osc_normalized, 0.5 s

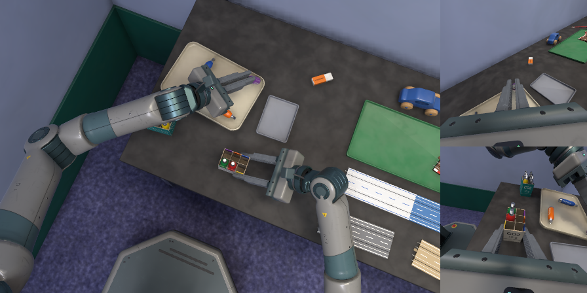R 545 -66 37, -3 79 -61, 100 4 0, 49. L 772 10 90, 71 -50 -49, -57 -82 0, 9. Camera 366 -73 1050, 20 8 -98, 38 -92 0

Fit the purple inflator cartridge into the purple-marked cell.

[0.000, 0.000, 0.000, 0.000, 0.000, 0.000, 0.31, 0.034, -0.023, 0.096, 0.000, -0.016, 0.001, 0.87]
